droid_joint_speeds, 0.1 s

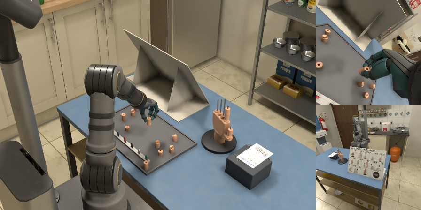R joints -43 18 -1 117 -57 30 92, 432 248 114, 0 0 -100, 100 -4 0, 10, tips 13 27 105, 20 48 105, 5 51 105. Torso joints 575. Base. Camera -356 -737 1111, 52 61 -59, 76 -65 0

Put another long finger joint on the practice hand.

[0.48, -0.10, 0.02, -0.34, 0.61, 0.13, -0.93, 1.00, 0.011, 0.000, 0.000, 0.000, 0.000, 0.000, 0.000, 0.000, 0.000, 0.000, 0.000, 0.000, 0.00]
